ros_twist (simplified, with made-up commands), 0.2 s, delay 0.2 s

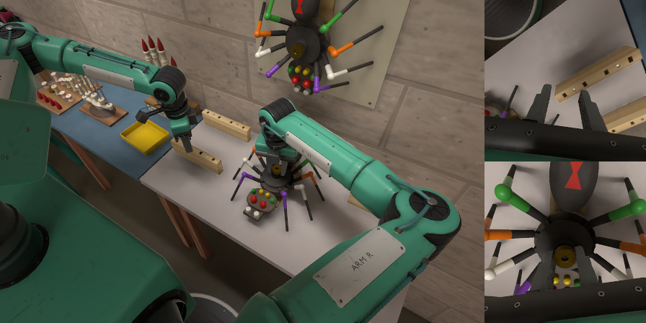R 581 -52 105, 0 0 -100, 27 -96 0, 29. L 491 201 170, 1 0 -100, 68 73 1, 40. Base. Camera 103 -323 801, 50 41 -76, 56 -82 -8

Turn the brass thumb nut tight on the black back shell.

right_twist: {linear: {x: 0.000, y: 0.000, z: 0.000}, angular: {x: 0.04, y: -0.01, z: -2.21}}
right_gripper: {position: 0.000}
left_twist: {linear: {x: 0.000, y: 0.000, z: 0.000}, angular: {x: 0.00, y: 0.00, z: 0.00}}
left_gripper: {position: 0.040}
cmd_vel: {linear: {x: 0.000, y: 0.000}, angular: {z: 0.00}}
